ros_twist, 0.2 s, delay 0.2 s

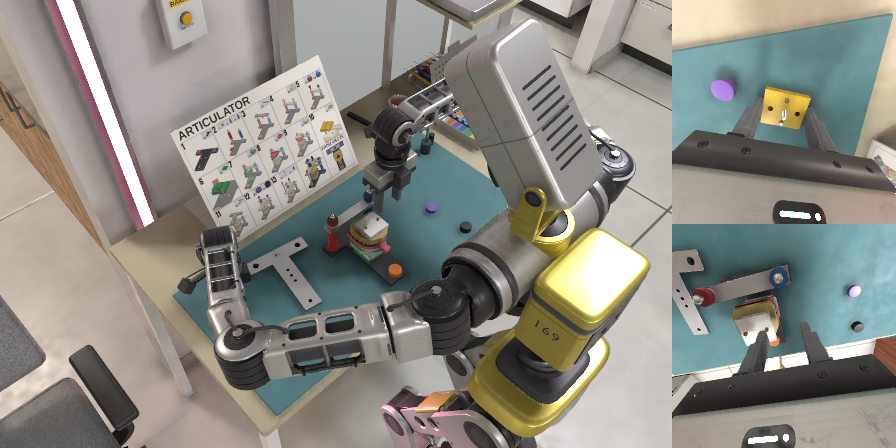R 375 -11 160, 0 0 -100, -1 -100 0, 44. L 472 351 22, 0 0 -100, 93 -36 0, 55. Base. Camera -203 657 1138, 48 -43 -77, -67 -74 -1

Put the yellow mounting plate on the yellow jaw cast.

right_twist: {linear: {x: -0.004, y: -0.083, z: -0.010}, angular: {x: 0.00, y: 0.00, z: 0.00}}
right_gripper: {position: 0.044}
left_twist: {linear: {x: 0.000, y: 0.000, z: 0.000}, angular: {x: 0.00, y: 0.00, z: 0.00}}
left_gripper: {position: 0.045}
cmd_vel: {linear: {x: 0.000, y: 0.000}, angular: {z: 0.00}}
